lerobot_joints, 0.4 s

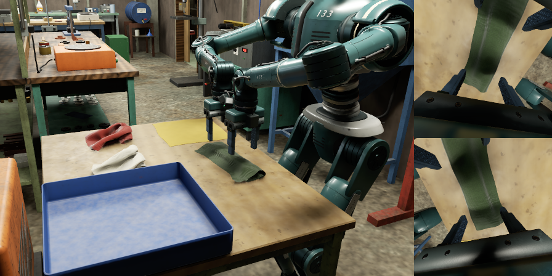R joints 68 29 -89 110 69 -87 -9, 371 -68 75, -1 1 -100, 100 1 -1, 74. L joints 84 25 -107 112 77 -73 9, 359 52 77, 0 -2 -100, -99 -16 0, 74. Torso joints 433. Base. Camera 873 958 518, -37 -85 -37, -92 40 2
{"right_j1.pos": 67.8, "right_j2.pos": 29.3, "right_j3.pos": -88.9, "right_j4.pos": 110.3, "right_j5.pos": 69.2, "right_j6.pos": -87.0, "right_j7.pos": -9.2, "right_grip.pos": 67, "left_j1.pos": 83.9, "left_j2.pos": 24.9, "left_j3.pos": -107.1, "left_j4.pos": 111.9, "left_j5.pos": 77.0, "left_j6.pos": -73.1, "left_j7.pos": 9.0, "left_grip.pos": 67, "t1.pos": 433.4, "forward.pos": 0.0, "left.pos": 0.0, "turn_left.pos": 0.0}

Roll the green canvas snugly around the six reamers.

{"right_j1.pos": 68.2, "right_j2.pos": 28.3, "right_j3.pos": -90.0, "right_j4.pos": 110.5, "right_j5.pos": 68.5, "right_j6.pos": -87.3, "right_j7.pos": -13.1, "right_grip.pos": 67, "left_j1.pos": 84.1, "left_j2.pos": 23.4, "left_j3.pos": -107.6, "left_j4.pos": 111.8, "left_j5.pos": 76.6, "left_j6.pos": -73.8, "left_j7.pos": 5.8, "left_grip.pos": 67, "t1.pos": 433.4, "forward.pos": -0.2, "left.pos": 0.1, "turn_left.pos": 0.0}
